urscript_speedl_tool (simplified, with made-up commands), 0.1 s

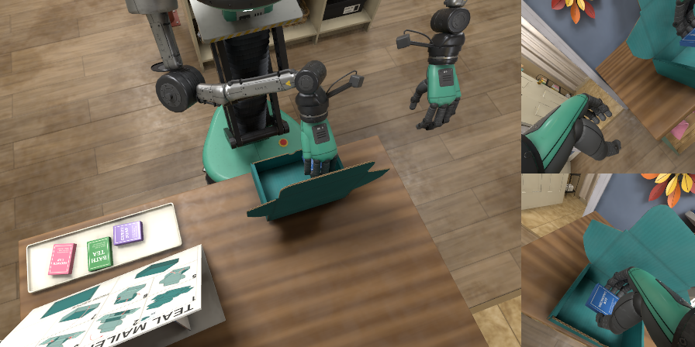R 148 681 306, -1 100 1, 31 1 -95, 44, tips 15 17 124, 21 76 125, 4 76 125, -12 75 122, -27 72 109. L 415 667 428, 0 100 -8, -15 8 99, 46, tips 15 -16 124, 21 -77 126, 4 -78 125, -12 -78 121, -27 -80 109. Base. Camera 1598, 1 93 37, 100 -1 0

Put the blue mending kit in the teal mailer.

right: speedl(in_tool([0.008, 0.023, 0.127, 0.00, 0.00, 0.00]), a=5)
right: rq_move(179)
right: set_thumb([0.000, 0.000, 0.000])
right: set_index([0.000, 0.000, 0.000])
right: set_middle([0.000, 0.000, 0.000])
right: set_ring([0.000, 0.000, 0.000])
right: set_little([0.000, 0.000, 0.000])
left: speedl(in_tool([0.000, 0.000, 0.000, 0.00, 0.00, 0.00]), a=5)
left: rq_move(132)
left: set_thumb([0.000, 0.000, 0.000])
left: set_index([0.000, 0.000, 0.000])
left: set_middle([0.000, 0.000, 0.000])
left: set_ring([0.000, 0.000, 0.000])
left: set_little([0.000, 0.000, 0.000])
set_base([0.000, 0.000, 0.00])
